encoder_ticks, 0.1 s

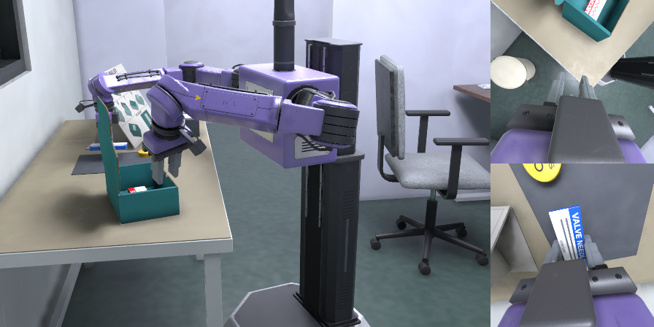R joints 94 75 85 87 -55 -107 -116, 507 -475 53, 0 0 -100, 30 95 0, 44. L joints 115 70 76 101 -26 -104 -7, 484 281 179, -1 -42 -91, -94 -30 15, 32. Torso joints 592. Base. Camera 758 1451 585, -35 -88 -31, -93 38 -2
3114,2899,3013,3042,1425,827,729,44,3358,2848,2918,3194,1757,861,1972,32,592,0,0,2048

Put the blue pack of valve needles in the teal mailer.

3167,2887,3051,3094,1509,700,932,40,3358,2847,2918,3192,1758,860,1972,32,592,0,0,2048
